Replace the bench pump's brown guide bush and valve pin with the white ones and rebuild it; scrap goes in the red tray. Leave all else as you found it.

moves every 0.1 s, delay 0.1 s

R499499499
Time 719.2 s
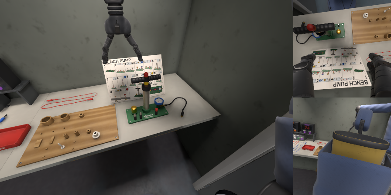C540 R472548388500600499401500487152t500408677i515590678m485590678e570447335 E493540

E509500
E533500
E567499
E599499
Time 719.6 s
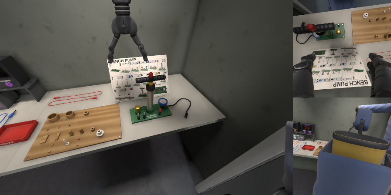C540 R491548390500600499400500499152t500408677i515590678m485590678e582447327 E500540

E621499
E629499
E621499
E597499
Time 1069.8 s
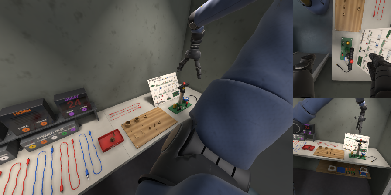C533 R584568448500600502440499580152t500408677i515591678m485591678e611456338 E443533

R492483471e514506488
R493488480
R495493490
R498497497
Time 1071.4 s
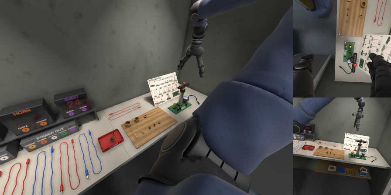C533 R581563439500600500440500580152t500408677i515591678m485591678e615456331 E443533

done
